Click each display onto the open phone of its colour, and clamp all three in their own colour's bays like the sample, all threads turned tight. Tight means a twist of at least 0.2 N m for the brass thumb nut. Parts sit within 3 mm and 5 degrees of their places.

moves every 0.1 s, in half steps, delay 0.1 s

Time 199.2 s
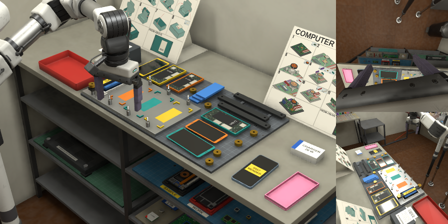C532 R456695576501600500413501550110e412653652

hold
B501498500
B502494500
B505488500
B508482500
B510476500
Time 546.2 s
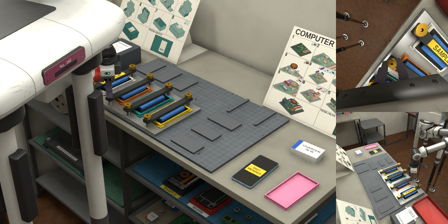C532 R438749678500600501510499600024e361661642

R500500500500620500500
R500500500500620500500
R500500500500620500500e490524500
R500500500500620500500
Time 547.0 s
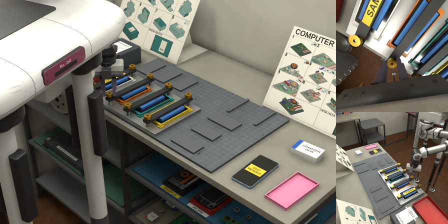C532 R438749678500600501600500491024e358668642

R500500500500622500500
R500500500500620500500
R502500500500620500500
R502500500500620500500
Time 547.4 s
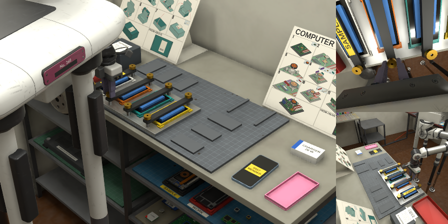C532 R438749678500600501560501420024e357670642

R502500500500620500500
R502500500500620500500
R502500500500620500500
R502500500500620500500
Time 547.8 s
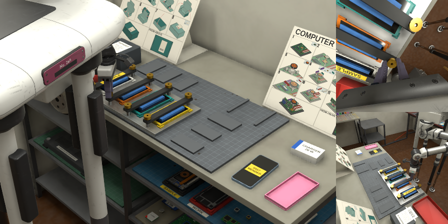C532 R438749678500600501481501402024e357672643

R502500499500620500500e498516501
R502500499500620500500
R500500498500620500500
R500500498500620500500
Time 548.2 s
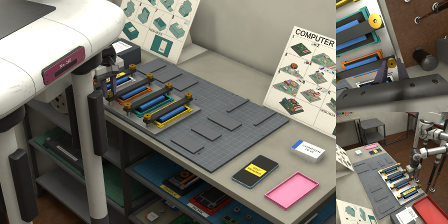C532 R438749678500600501415500448024e356675643

R500500498500620502500
R500500498500622502500
R500500498500622500500
R500500498500620500500
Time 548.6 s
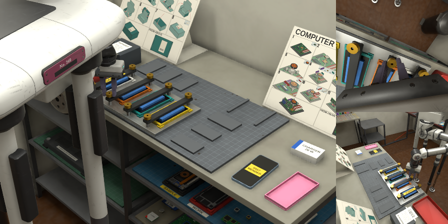C532 R438749678500600501408499539024e356677643

R500500498500612502510
R500500498500574502508
R500500500500532500500
hold
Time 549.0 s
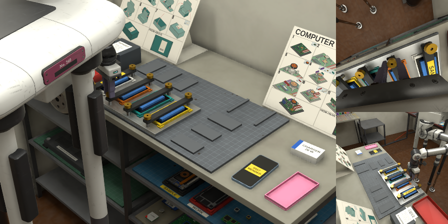C532 R438749678500600501447499585024e356677643

R500500500500492500500
R500500500500452500500
R500500500500410500500e500500500
R500500500500386500500
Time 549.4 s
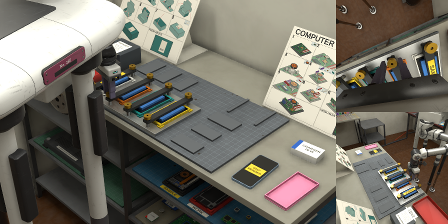C532 R438749678500600501440499580032e356677643

R500500500500380500500
R500500500500378500500
R500500500500380500500
R500500500500380500500
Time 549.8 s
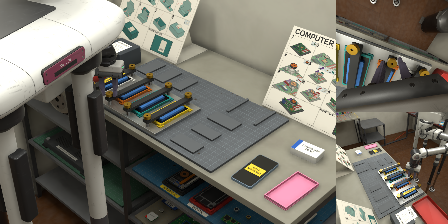C532 R438749678500600501401500511032e356676643

R500500500500380500500e500496500
R500500500500380500500
R500500500500380500500
R500500500500378500500
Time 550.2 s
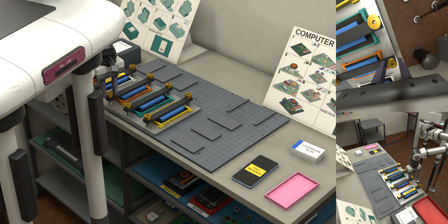C532 R438749678499600501425500434032e357675643

R500500500500378500500
R500500500500380500500
R500500500500380500500
R500500500502380500500e499494498
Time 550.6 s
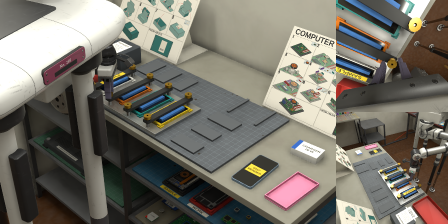C532 R438749678499600500500500400032e357672643

R500500500502380500500
R500500500500380500500
R500500500500380500500
R500500500500380500500
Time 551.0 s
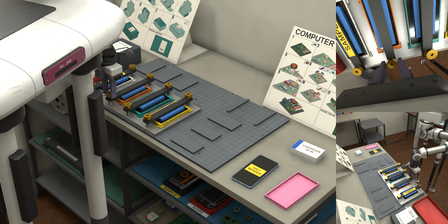C532 R438749678499600501574501433032e358670643

R500500500502380500500
R500500500502380500500
R500500500500380500500e504490501
R500500500500380498500
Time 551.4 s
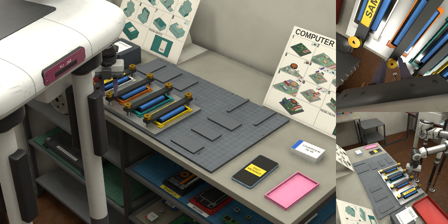C532 R438749678499600501600501510032e359667643

R500500500500378500500
R500500500500378500500
R500500500500380500500
R500500500500380500500e503482497
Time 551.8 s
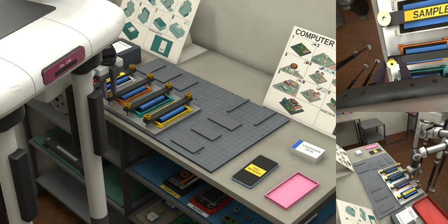C532 R438749678500600501559500581032e360664643

R500498500500388500500
R500500500500426500500
hold
R500500500500494500500
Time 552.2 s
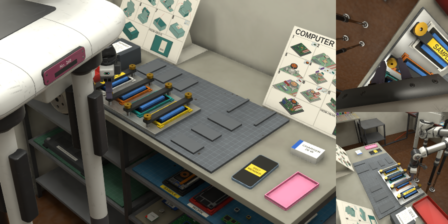C532 R438749678500600501489499599032e361660642

R500500500500500500480
hold
hold
hold
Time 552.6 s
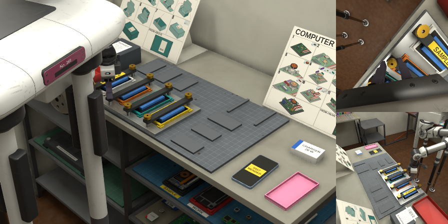C532 R438749678500600501488499599032e361660642

hold
hold
hold
hold
R500500500500546500500
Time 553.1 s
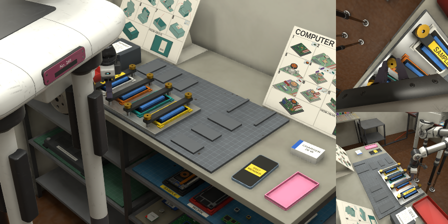C532 R438749678500600501489499599023e361660642

R500500500500592500500
R500500500500618500500
R500500500500620500500e493524503
R500500500500622500500
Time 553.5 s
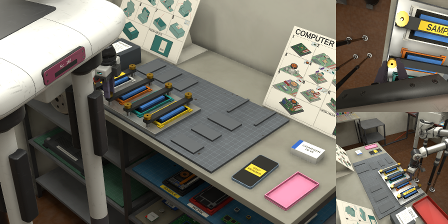C532 R438749678500600501548499588023e360662642

R500500500500620500500
R500500500500620500500
R500500500500620500500
R500500500500622500500
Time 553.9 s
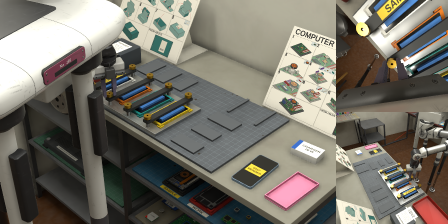C532 R438749678500600501599500513023e359667643

R500500500500620500500
R500500500500620500500
R500500500500620500500
R500500500500620500500e498520501
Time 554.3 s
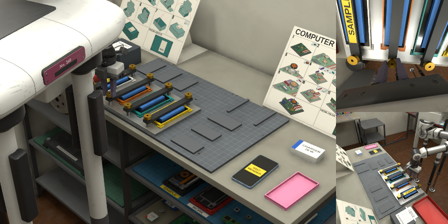C532 R438749678500600501576501435023e358670643

R500500500500620500500
R500500500500622500500
R500500500500622500500
R500500500500620500500
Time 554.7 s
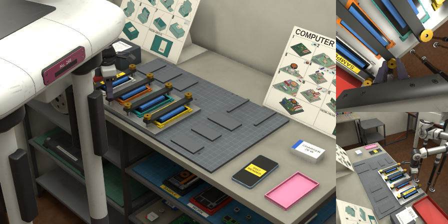C532 R438749678500600501513501401023e357672643

R500500500500620500500
R500500500500620502500
R500500500500620502500
R500500500500620500500
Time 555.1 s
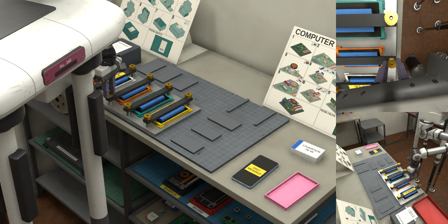C532 R438749678500600501435501424023e357674643

R500500500500620500500
R500500500500620500500
R500500500500622500500
R500500500500622500500
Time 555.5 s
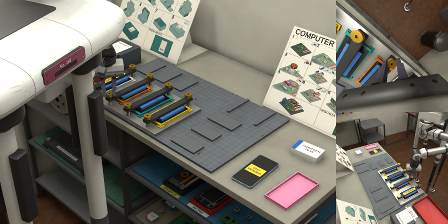C532 R438749678500600501400500508023e356676643

R500500500500620500500
R500500500500620500500e501514502
R500500500500612500510
R500500500500574500509
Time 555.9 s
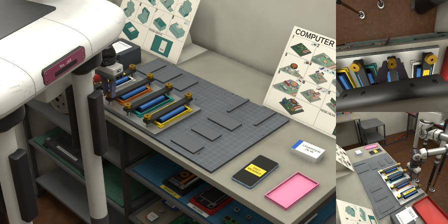C532 R438749678500600501437499578023e356678643

R500500500500532500500
hold
hold
hold
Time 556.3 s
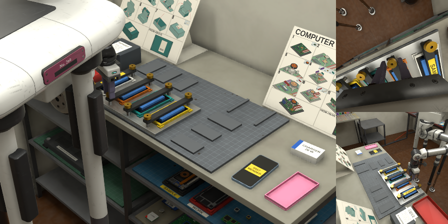C532 R438749678500600501449499586032e356678643

R500500500500492502500
R500500500500452500500
R500500500500410500500
R500500500500386500500
R500500500500380500500
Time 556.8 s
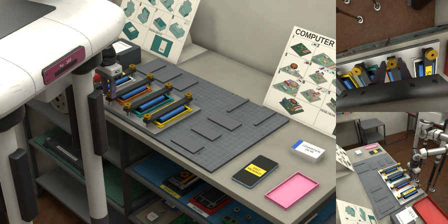C532 R438749678500600501426499567032e356677643

R500500500500380500500
R500500500500380500500e500498500
R500500500500380500500
R500500500500378500500
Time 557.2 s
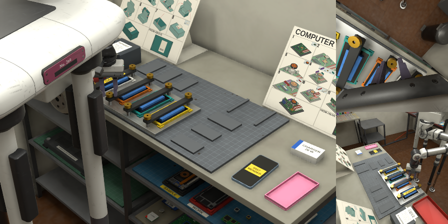C532 R438749678500600501400500490032e357676643

R500500500500378500500
R500500500500380500500
R500500500500380500500
R500500500500380500500
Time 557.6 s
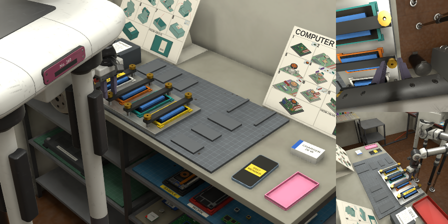C532 R438749678500600501441500419032e357674643

R500500500500380500500
R500500500500380500500e499494498
R500500500502380500500
R500500500502380500500
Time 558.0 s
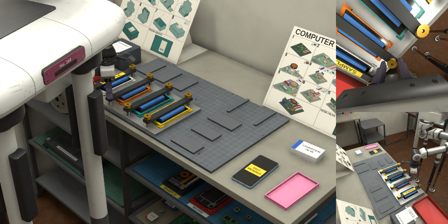C532 R438749678500600500520500402032e357672643

R500498500500380500500
R500500500500380500500
R500500500500380500500e502492500
R500500500500380500500
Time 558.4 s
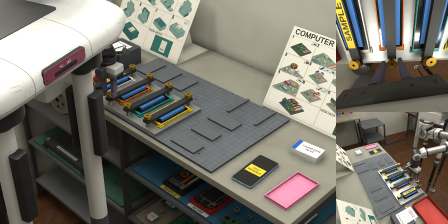C532 R438749678500600501586501450032e358669643

R500500500500378500500
R500500500502378500500
R500500500502380500500
R500500498500380500500
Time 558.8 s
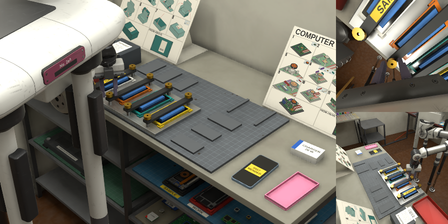C532 R438749678500600501591500541032e359666643

R500500500500380500500e502488499
R500500500500380500500
R500500500500380500500
R500500500500388500500
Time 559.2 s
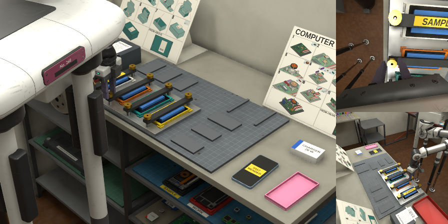C532 R438749678500600501541499591032e360664643

R500500500500426500500
R500500500500468500500
hold
R500500500500500500481
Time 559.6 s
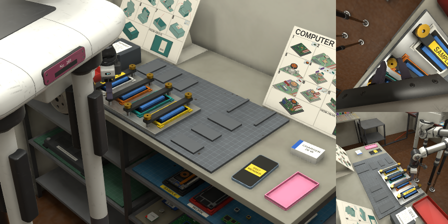C532 R438749678500600501488499599032e361661643

hold
hold
hold
hold
hold
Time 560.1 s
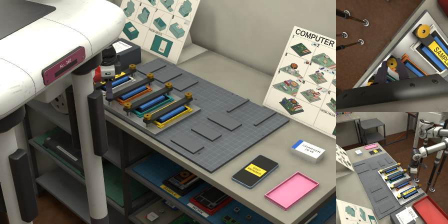C532 R438749678500600501488499599024e361661643

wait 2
R500500500500548500500
R500500500500594500500
R500500500500618500500
R500500500500620500500e490522500
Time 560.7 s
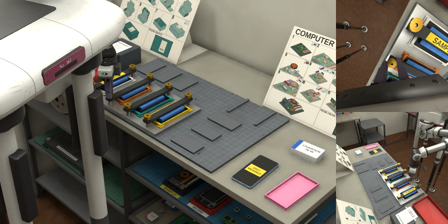C532 R438749678500600501519499598024e360662643

R500500500500620500500
R500500500500620500500
R500500500500620500500
R500500500500620500500
